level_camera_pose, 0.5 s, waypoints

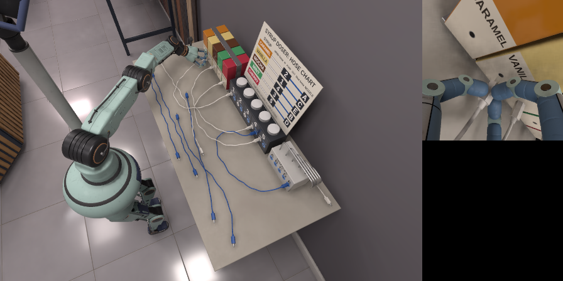R -40 1031 1153, 72 64 26, 59 -38 -71, 9, tips 0 -15 133, 7 3 130, -12 10 133. Base. Camera 1086, 0 87 49, 100 1 0
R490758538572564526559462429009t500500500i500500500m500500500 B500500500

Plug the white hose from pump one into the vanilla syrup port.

R492759538572565526560462429000t500508495i496498498m510490491
